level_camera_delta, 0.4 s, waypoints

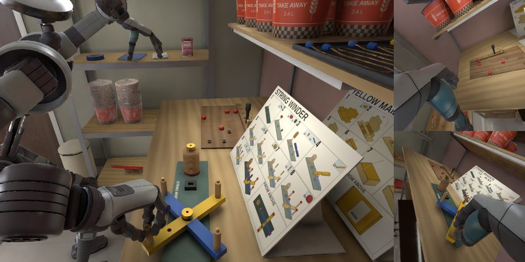R -118 413 342, 13 98 12, 71 -18 68, 4, tips 22 44 152, 34 68 154, 9 70 154. L -248 203 1147, 0 100 0, -91 0 -41, 119, tips 21 14 152, 30 -130 154, 6 -130 154. Camera 1406, -1 47 88, 100 2 0

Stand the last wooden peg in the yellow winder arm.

R502500497500500500496t500506498i499497499m500496498 L500500500
